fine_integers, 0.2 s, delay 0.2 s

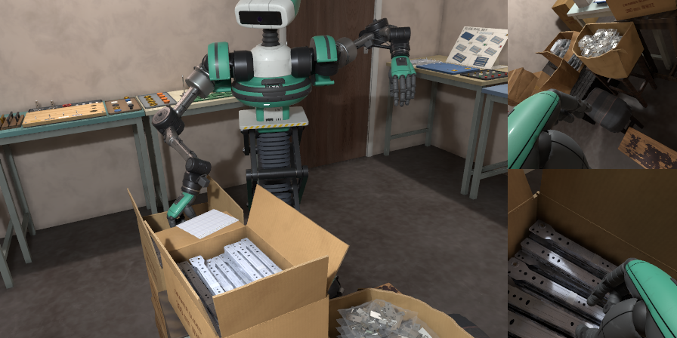R 569 -325 774, 13 21 -97, 39 -91 -14, 14, tips 15 27 125, 15 67 126, 7 43 74, -10 40 66, -22 39 59. L 320 398 1109, -1 0 -100, -99 17 1, 96, tips 15 12 123, 21 -106 124, 4 -106 125, -13 -107 122, -28 -104 102. Base. Camera 1707 -124 1483, -92 2 -40, 4 100 -5
56898,-32531,77396,-28970,-5754,-2522,1368,1517,2656,12468,1525,6705,12569,660,4342,7398,-981,4001,6583,-2160,3902,5948,32050,39816,110944,20171,-24004,-85,9600,1511,1200,12309,2106,-10569,12422,400,-10624,12529,-1251,-10687,12155,-2813,-10440,10220,0,0,0

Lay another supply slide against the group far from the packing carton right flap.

56725,-32353,72623,-28950,-5875,-2512,1370,1527,2640,12470,1550,6758,12581,658,4336,7382,-982,4002,6591,-2142,3903,5956,32070,39789,110934,20166,-24004,-86,9600,1511,1200,12309,2106,-10569,12422,400,-10623,12529,-1251,-10687,12155,-2813,-10440,10220,-17,3,-2
